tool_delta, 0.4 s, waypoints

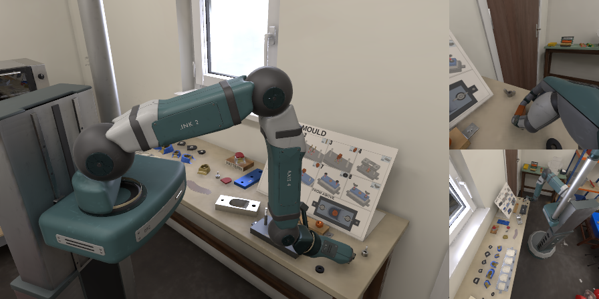R 316 658 687, 38 72 57, 83 0 -56, 12, tips 16 28 124, 15 66 125, 6 44 64. Base. Camera 682, -1 43 90, 100 2 0

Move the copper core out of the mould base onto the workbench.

R501500502511474485488t500503499i501496499m500500503 B500500500
